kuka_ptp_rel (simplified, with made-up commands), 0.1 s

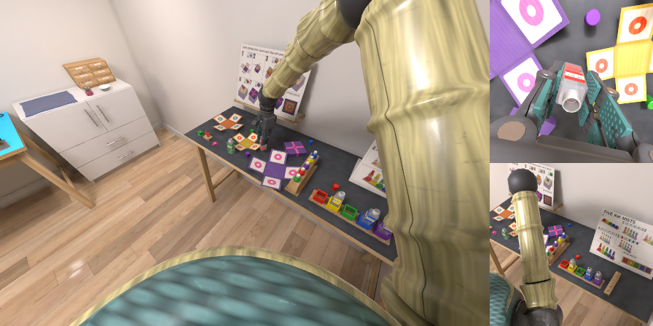R joints 132 -12 18 86 -7 -45 80, 803 59 95, 1 0 -100, 81 58 1, 29. Torso joints 594. Camera 129 17 623, 67 14 -73, 21 -98 0

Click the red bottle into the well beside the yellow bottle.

PTP_REL {A1 1.35, A2 1.19, A3 0.61, A4 1.59, A5 -1.00, A6 -0.03, A7 -0.34}
GRIP(0.3)
